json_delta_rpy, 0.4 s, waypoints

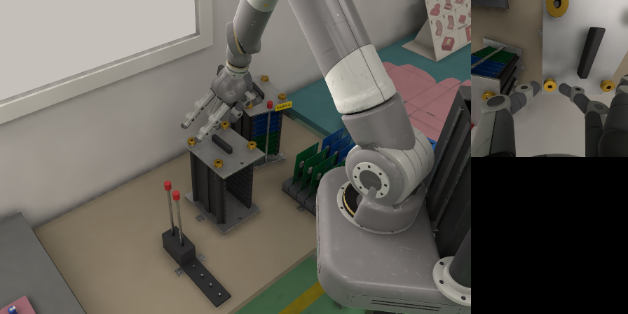R 410 -434 1035, 17 -7 -98, 67 74 7, 34, tips 0 -30 176, 30 122 159, 0 28 178, -30 125 157. Base. Camera 265 623 1826, 8 -75 -66, -99 -12 1

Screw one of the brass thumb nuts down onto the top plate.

{"arm": {"position": {"x": 0.6, "y": 0.6, "z": 36.3}, "grip": 0.23, "thumb": {"thumb_x": 0.0, "thumb_y": -0.2, "thumb_z": -0.1}, "index": {"index_x": 0.0, "index_y": 2.7, "index_z": -2.0}, "middle": {"middle_x": 0.0, "middle_y": -0.5, "middle_z": 0.5}, "ring": {"ring_x": 0.0, "ring_y": -0.6, "ring_z": 0.8}}}
